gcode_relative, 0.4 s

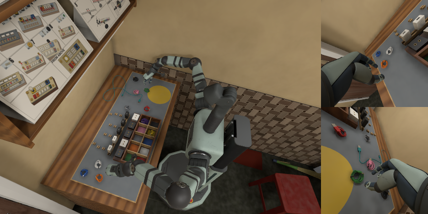R 507 -470 85, 0 0 -100, 76 65 0, 15, tips 13 20 104, 12 59 105, 6 36 63, -8 33 56. L 501 291 161, 0 0 -100, -100 0 0, 14, tips 13 -21 105, 13 -58 105, 5 -36 62, -8 -34 55. Base. Camera 292 559 1224, 4 -59 -81, -97 -21 10

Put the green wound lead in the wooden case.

T1 G91 G1 X-10.1 Y6.5 Z-33.2 A-0.1 B-0.7 C-0.5 S15.5
